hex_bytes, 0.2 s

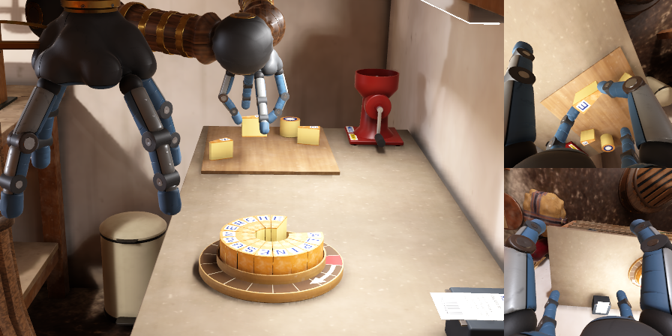R -165 261 763, 0 100 0, 64 0 77, 195, tips 0 -110 179, 109 0 179, 0 109 179, -109 0 179. L 11 433 1712, 1 100 0, -98 1 -17, 55, tips 0 38 179, 128 0 171, 0 -37 178, -123 0 174. Base. Camera 573, 0 31 95, 100 -1 0

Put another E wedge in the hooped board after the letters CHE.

7FE7F6803800800800000800800800800800800800800800800800800AC682E7F87ED7F76D0CAE80080080080080080080080080081C800819800800800
